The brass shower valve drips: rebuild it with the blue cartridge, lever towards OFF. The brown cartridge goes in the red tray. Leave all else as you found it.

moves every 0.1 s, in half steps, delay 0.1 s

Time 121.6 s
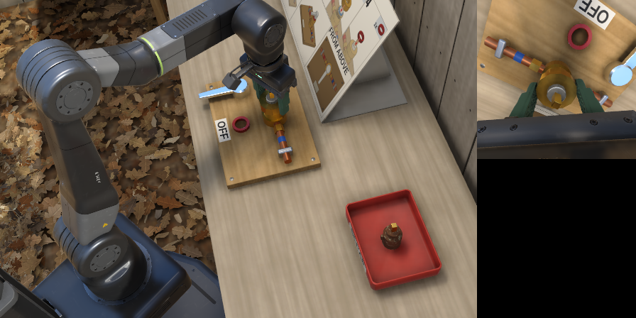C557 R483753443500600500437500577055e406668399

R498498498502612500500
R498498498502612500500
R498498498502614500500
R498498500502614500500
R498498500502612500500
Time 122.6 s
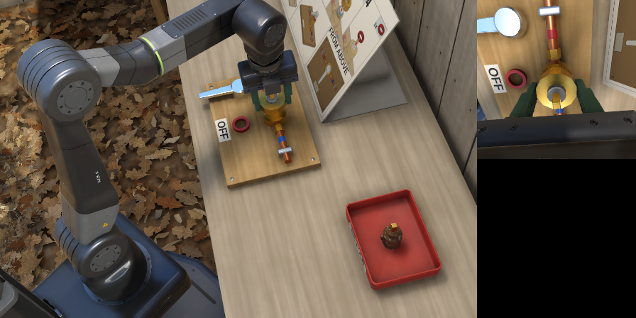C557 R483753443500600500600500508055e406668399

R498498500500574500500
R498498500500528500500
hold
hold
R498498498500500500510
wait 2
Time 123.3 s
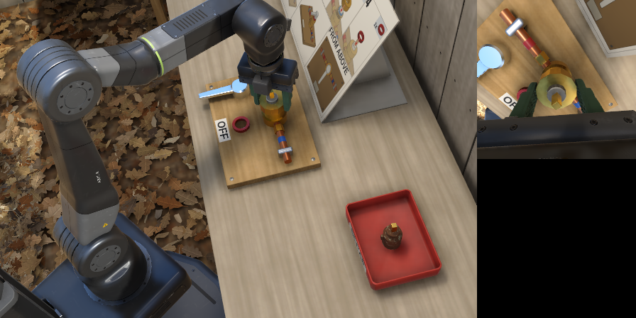C557 R483753443500600500594500465055e406668399

hold
R498498500500482500500
R498498500500438498500
R498500500500402498500
R498500500500388500500
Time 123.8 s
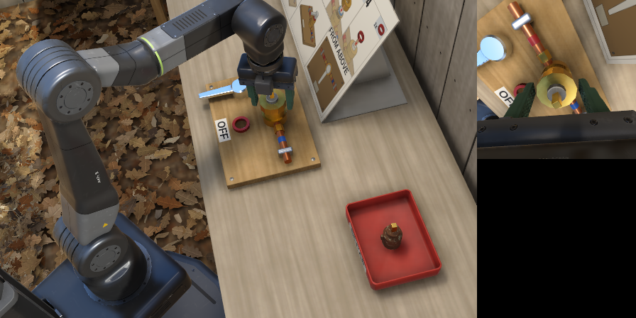C557 R483753443501600500599499486065e406668399

R500498500500386500500
R500498500500388500500
R498498500500388500500
R498500498500388500500
R498500498500388500500
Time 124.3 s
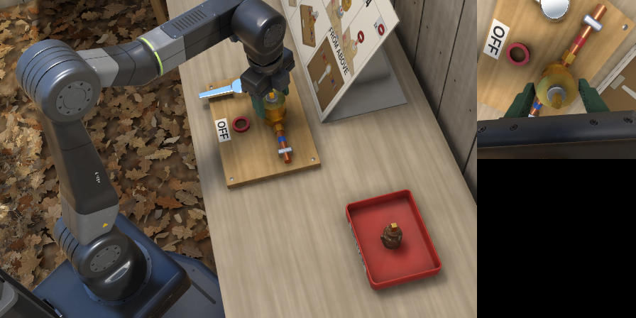C557 R483753443500600501559499581065e406668399

R498498500500386500500
R498498500500386500500
R498500500500388500500
R500500498500388498500
R500498498500388498500
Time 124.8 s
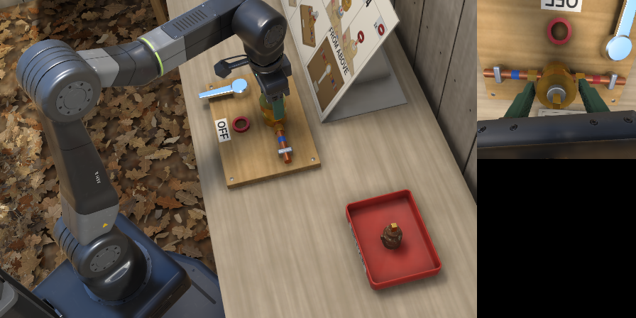C557 R483753443500600501456499590065e406668399

R498498500498388500500
R498498500498388500500
R498500500500386500500
R498500498500386498500
R498498498500388498500
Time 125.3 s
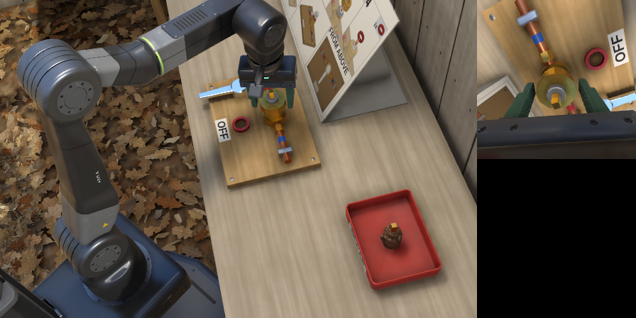C557 R483753443500600500400500502065e406668399

R498498500500388500500
R500498500500388500500
R500500500500388500500
R498500500500388500500
R498498500500386498500
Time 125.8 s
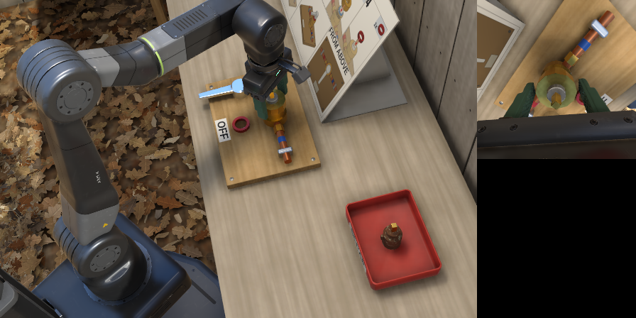C557 R483753443500600500452500412065e406668399

R498498498500404498460
R498498498500450500460
R498500500500488500460
R498500500500500500500
hold
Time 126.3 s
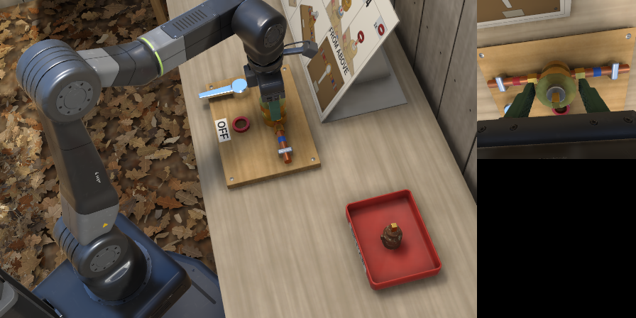C557 R483753443500600500516500401065e406668399

R500498500
hold
R498498498500500500460
R498498498500500500490
R498498498500500500490
R498498498500518500490
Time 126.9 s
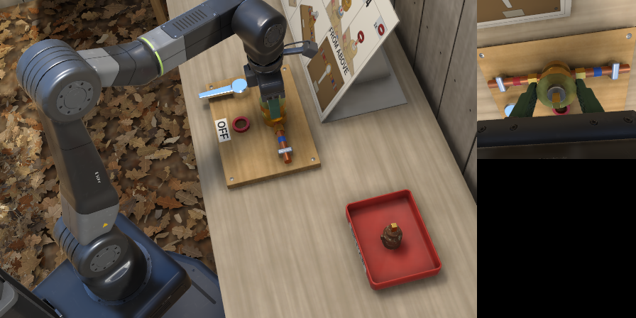C557 R483753443500600500516500401055e406668399

R498498498500562500500
R498498498500598500500
R498498498500612500500
R498498498500614500500
R498498498500612500500
